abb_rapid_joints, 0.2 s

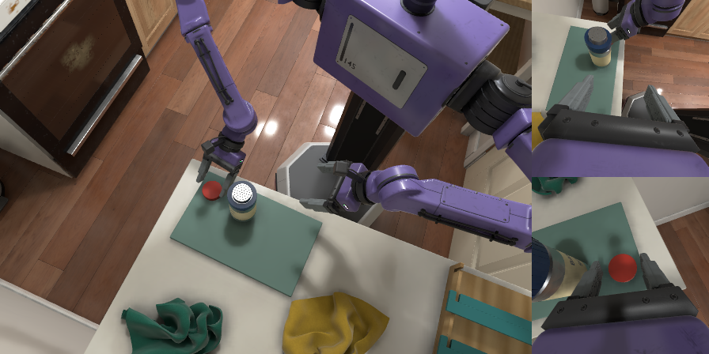R joints 100 46 44 121 3 58 88, 514 -160 52, 68 13 -72, 19 -98 0, 68. L joints 106 69 66 140 80 41 -17, 381 70 204, 21 -67 -71, -96 -29 -1, 90. Torso joints 773. Base. Camera 713 192 992, -31 -26 -92, -69 72 3
T_ROB_R: MoveAbsJ [100.4,45.6,44.1,121.0,3.0,57.9,88.0], vmax, fine, tool0;
T_ROB_R: g_MoveTo 67.5;
T_ROB_L: MoveAbsJ [106.4,69.1,65.6,139.8,80.1,40.7,-16.5], vmax, fine, tool0;
T_ROB_L: g_MoveTo 90.1;
Set_torso [773.3];
Set_base [0.0,0.0,0.0];

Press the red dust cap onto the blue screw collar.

T_ROB_R: MoveAbsJ [100.4,45.6,44.1,121.1,2.9,58.1,88.1], vmax, fine, tool0;
T_ROB_L: MoveAbsJ [106.1,70.5,65.3,140.3,80.9,40.5,-18.1], vmax, fine, tool0;
